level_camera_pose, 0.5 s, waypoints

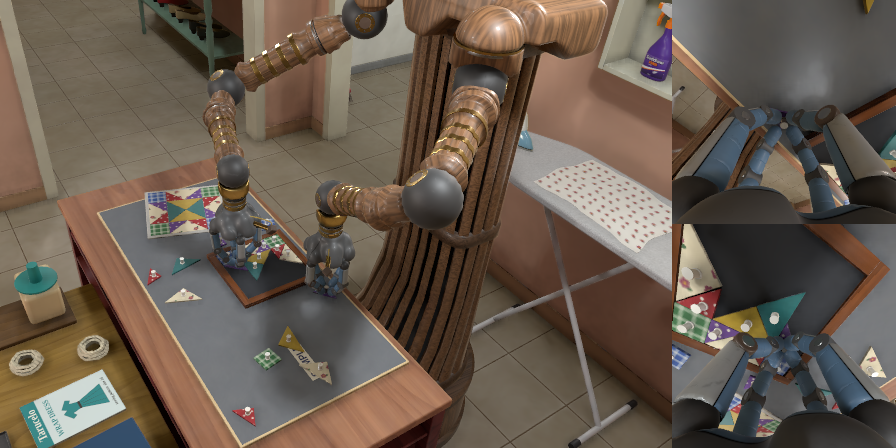R -202 1157 1339, 0 100 0, -95 0 -32, 5, tips 0 -13 178, 13 0 178, 0 12 178, -12 0 178. L 41 1164 1256, 0 100 0, -74 0 -67, 17, tips 0 18 178, 18 0 179, 0 -19 178, -18 0 179. Base. Camera 2078, 3 61 79, 100 -6 0
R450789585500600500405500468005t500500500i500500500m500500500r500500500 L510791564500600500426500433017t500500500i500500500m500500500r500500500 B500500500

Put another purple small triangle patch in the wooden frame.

R450789585500600500406500467000i499500499m500499499r501500499 L510791564500600500427499432009t500495501i494500500m500505501r506500500
